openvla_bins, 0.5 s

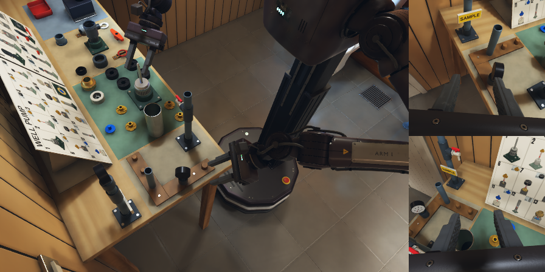R -205 -206 870, -33 94 12, -92 -35 16, 46. L 27 102 806, -78 37 51, -9 -87 48, 46. Base. Camera 939, 5 -52 -85

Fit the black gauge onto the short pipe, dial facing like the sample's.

127 128 128 128 128 128 107 84 127 201 122 143 136 106 128 128 128
